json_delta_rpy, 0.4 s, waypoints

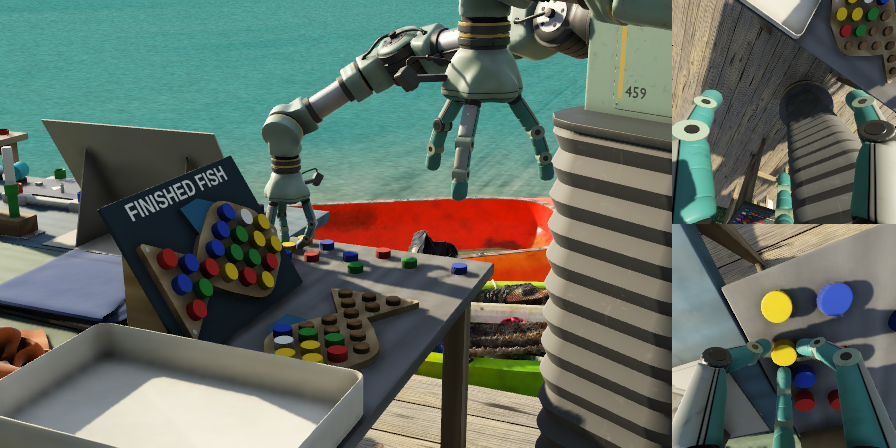R 261 -742 21, 0 0 -100, 32 95 0, 35, tips 0 -25 147, 21 13 147, -22 13 147. L 452 -7 340, 0 0 -100, 0 -100 0, 142, tips 0 82 147, 71 -41 147, -71 -41 147. Base. Camera 1198 739 601, -56 -78 -30, -81 58 -1

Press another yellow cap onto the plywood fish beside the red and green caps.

{"right": {"position": {"x": 0.0, "y": -0.5, "z": -2.5}, "rotation": {"roll": -0.3, "pitch": -0.1, "yaw": 0.1}, "grip": 0.08, "thumb": {"thumb_x": 0.0, "thumb_y": 9.9, "thumb_z": -0.8}, "index": {"index_x": -8.5, "index_y": -5.0, "index_z": -1.3}, "middle": {"middle_x": 8.6, "middle_y": -5.0, "middle_z": -1.2}}, "left": {"position": {"x": -0.2, "y": 0.1, "z": 0.1}, "rotation": {"roll": -0.1, "pitch": -0.1, "yaw": 0.0}}, "base": {"forward": 0.6, "left": 0.2, "turn_left": 0.0}}
